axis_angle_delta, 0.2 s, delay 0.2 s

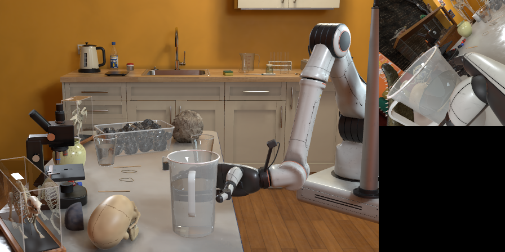R 234 611 125, 12 97 -21, 99 -12 1, 136, tips 21 -31 166, 30 164 167, 6 165 168, -18 166 163, -40 162 135. Camera -760 1622 604, 70 -69 -20, -70 -71 0

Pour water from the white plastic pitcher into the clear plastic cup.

position: 0.4 2.6 -2.1; rotation: -0.96 0.10 -0.27 0.4; thumb: 0.0 0.0 0.0; index: 0.0 0.0 0.0; middle: 0.0 0.0 0.0; ring: 0.0 0.0 -0.1; little: 0.0 0.0 0.0
